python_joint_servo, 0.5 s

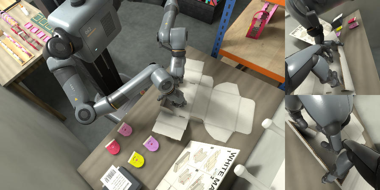R joints 44 36 -47 107 49 -91 34, 533 -65 40, -32 -18 -93, 83 43 -37, 96, tips 17 -10 122, 29 104 124, 6 105 125, -13 40 67. L joints 40 52 -47 123 62 -59 6, 507 24 84, 5 -7 -100, -46 89 -8, 30, tips 17 -14 108, 27 -78 109, 6 -44 75, -13 -40 67. Torso joints 552. Base. Camera 741 -409 869, -37 32 -87, 82 55 -15
right.servo_j([0.761, 0.629, -0.821, 1.860, 0.857, -1.595, 0.591])
right.gripper.move(0.096)
right.move_thumb(0.017, -0.010, 0.122)
right.move_index(0.029, 0.104, 0.124)
right.move_middle(0.006, 0.105, 0.125)
right.move_ring(-0.013, 0.040, 0.067)
left.servo_j([0.704, 0.911, -0.826, 2.146, 1.089, -1.027, 0.096])
left.gripper.move(0.030)
left.move_thumb(0.017, -0.014, 0.108)
left.move_index(0.027, -0.078, 0.109)
left.move_middle(0.006, -0.044, 0.075)
left.move_ring(-0.013, -0.040, 0.067)
torso.move(0.552)
base.move(0.000, 0.000, 0.000)

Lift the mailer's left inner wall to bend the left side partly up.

right.servo_j([0.768, 0.613, -0.833, 1.808, 0.882, -1.597, 0.572])
right.move_thumb(0.016, -0.008, 0.122)
right.move_index(0.029, 0.106, 0.123)
right.move_middle(0.006, 0.132, 0.117)
left.servo_j([0.520, 1.204, -0.662, 2.264, 1.075, -0.942, 0.170])
left.gripper.move(0.029)
left.move_thumb(0.018, -0.015, 0.108)
left.move_index(0.026, -0.078, 0.109)
torso.move(0.551)
base.move(0.000, 0.000, 0.001)
